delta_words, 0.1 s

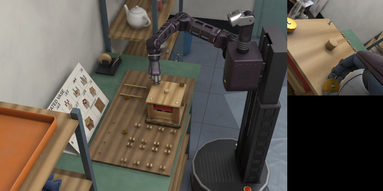R 24 1281 1542, 0 100 2, 3 2 -100, 19, tips 13 24 104, 20 55 105, 5 56 105, -8 34 52, -17 33 47. Base. Camera 1468, -3 67 74, 100 4 0

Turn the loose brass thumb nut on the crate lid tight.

R right 0 cw 26 close 15t501513496i499493498m500492497r500500498l500500499 B500500500
